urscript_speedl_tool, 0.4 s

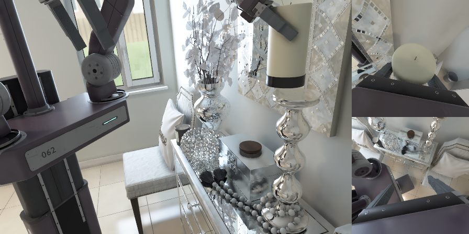R -184 18 523, 24 94 23, 73 -2 -68, 110. L 294 47 625, 65 65 -38, -50 0 -87, 87. Camera 672, -4 37 93, 100 10 0

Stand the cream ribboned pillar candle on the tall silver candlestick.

speedl(in_tool([0.000, -0.001, 0.000, 0.00, 0.00, 0.00]), a=5) # right
rq_move(0) # right
speedl(in_tool([-0.003, -0.044, 0.079, 0.16, 0.02, -0.13]), a=5) # left
rq_move(88) # left
